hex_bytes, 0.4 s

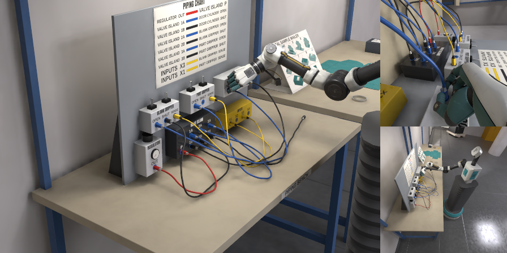R 159 749 2075, -68 66 32, -47 -6 -88, 0, tips 23 36 105, 19 59 108, 6 45 63, -10 43 56, -22 41 51. Base. Camera 963, 0 40 92, 100 1 0

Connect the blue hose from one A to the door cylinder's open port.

82180A7EE8017F2801FFF800800800800800800800800800800800800800800800800800800
